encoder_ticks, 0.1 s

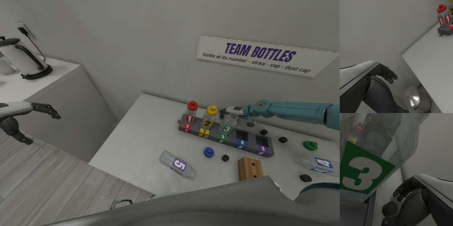R joints 72 69 -109 77 134 -18 -59, 466 -438 31, 0 0 -100, 87 50 0, 51, tips 15 14 124, 22 80 125, 5 79 126. L joints 113 96 -103 125 88 -58 5, 397 373 293, 0 0 -100, -90 43 0, 85, tips 15 3 124, 21 -97 125, 4 -97 125. Torso joints 352. Base. Camera 127 -13 622, 61 -11 -78, -18 -98 0
2872,2831,802,2929,3574,1847,1382,51,15,14,124,22,80,125,5,79,126,3336,3136,871,3468,3053,1394,2101,85,15,3,124,21,-97,125,4,-97,125,352,0,0,2048

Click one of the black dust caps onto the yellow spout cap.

2850,2824,819,2917,3586,1848,1364,43,15,18,124,22,75,125,5,75,126,3336,3137,871,3469,3053,1394,2101,85,15,3,125,21,-97,125,4,-97,125,352,0,0,2048
